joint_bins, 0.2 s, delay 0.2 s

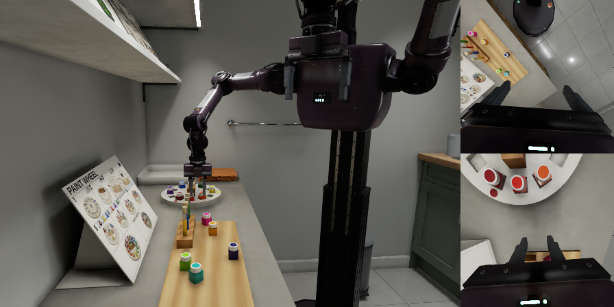R joints 71 93 -108 106 -54 -9 53, 302 -472 97, 1 0 -100, -73 68 -1, 40. L joints 141 16 -123 90 -75 48 156, 491 83 486, 0 0 -100, 0 100 0, 110. Torso joints 857. Base. Camera 1091 334 470, -77 -62 -18, -63 78 1

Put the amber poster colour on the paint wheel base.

139 100 121 130 122 122 154 93 128 128 128 128 128 128 128 255 127 128 128 128
